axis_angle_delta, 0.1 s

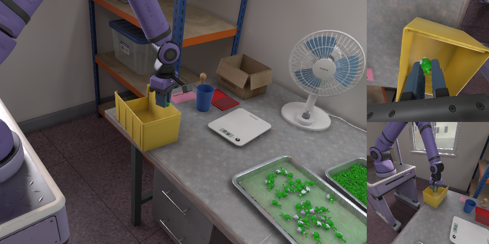R 797 -17 160, 0 -1 -100, -94 -34 0, 14. Camera 206 -763 746, 56 60 -57, 77 -63 9

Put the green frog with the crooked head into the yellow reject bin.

position: -0.7 3.0 -0.2; rotation: 0.03 -0.04 -1.00 9.0; gripper: 0.0
